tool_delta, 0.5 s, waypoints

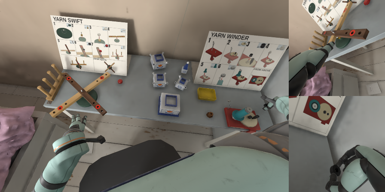R 702 638 303, 3 100 2, 80 -4 60, 10, tips 14 23 90, 15 54 92, 5 37 55. L -244 557 127, -13 99 -7, 49 0 -87, 23, tips 47 -87 63, 23 -120 82, 4 -126 89. Base. Camera 671, 3 87 49, 100 -3 0

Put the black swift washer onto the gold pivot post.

R499503409500500500490t500502499i501496499m500500500 L500500500500500500501t500500500i500499499m500497496
